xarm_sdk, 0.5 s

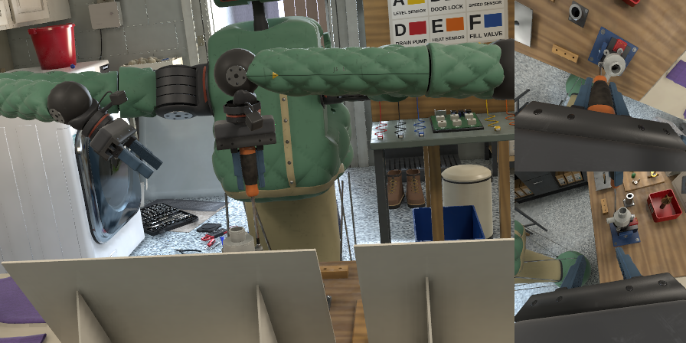R 553 -191 243, 0 71 -71, 100 0 0, 55. L 625 25 217, 0 -1 -100, 18 -98 1, 29. Camera 1869 259 584, -95 -17 -27, -14 98 -12
right.set_servo_cartesian([553.2, -190.6, 242.8, -180.0, -45.0, 89.8])
right.set_gripper_position(426)
left.set_servo_cartesian([624.8, 25.5, 217.4, 179.6, 0.1, 10.1])
left.set_gripper_position(223)

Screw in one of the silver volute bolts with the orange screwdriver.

right.set_servo_cartesian([553.1, -190.7, 242.8, -180.0, -45.0, 89.9])
left.set_servo_cartesian([625.8, 24.8, 215.9, 180.1, -0.2, -53.8])
left.set_gripper_position(0)
